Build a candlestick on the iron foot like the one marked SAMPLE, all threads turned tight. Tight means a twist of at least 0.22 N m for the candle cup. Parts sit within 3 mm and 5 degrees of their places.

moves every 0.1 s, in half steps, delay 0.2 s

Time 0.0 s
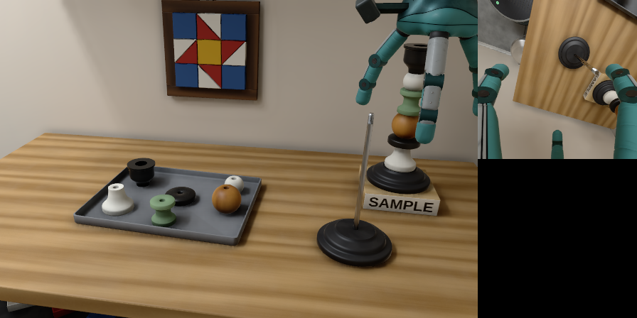C524 R561539380500600500534500594148t500416653i573542653m427542653e522461353

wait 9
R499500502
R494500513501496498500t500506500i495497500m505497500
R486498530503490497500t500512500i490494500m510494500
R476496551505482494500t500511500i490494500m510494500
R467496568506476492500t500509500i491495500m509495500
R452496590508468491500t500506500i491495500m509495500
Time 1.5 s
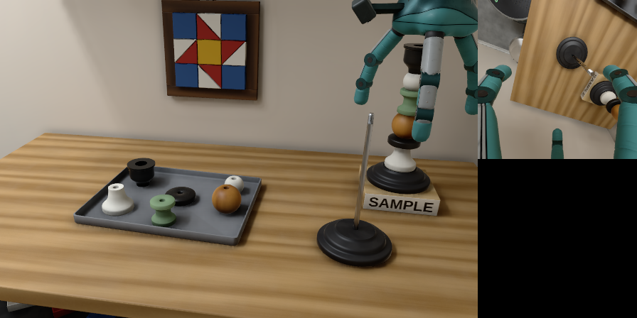C524 R560539383501600501531499595139t500422653i568539653m432539653e521461354

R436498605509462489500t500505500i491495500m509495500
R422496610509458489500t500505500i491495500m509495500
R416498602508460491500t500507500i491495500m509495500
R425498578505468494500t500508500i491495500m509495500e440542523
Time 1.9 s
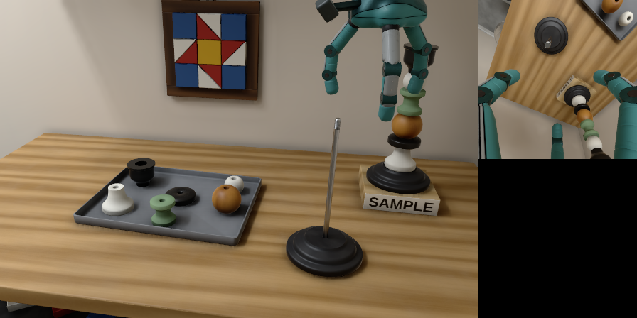C524 R551538400506600507509492599115t500432653i556532653m444532653e511462362

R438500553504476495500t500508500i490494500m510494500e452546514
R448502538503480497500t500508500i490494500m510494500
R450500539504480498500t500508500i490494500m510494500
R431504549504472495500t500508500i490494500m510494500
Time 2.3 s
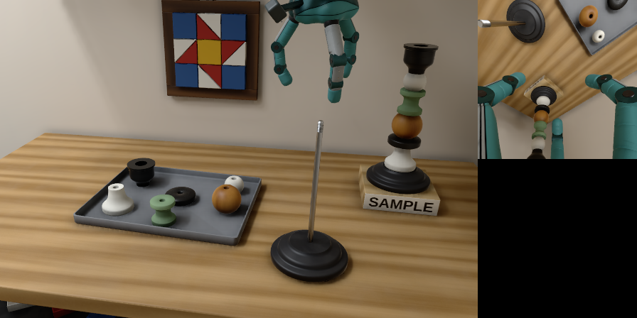C524 R535538417509599513484489598093t500441653i545526653m454526653e498470368

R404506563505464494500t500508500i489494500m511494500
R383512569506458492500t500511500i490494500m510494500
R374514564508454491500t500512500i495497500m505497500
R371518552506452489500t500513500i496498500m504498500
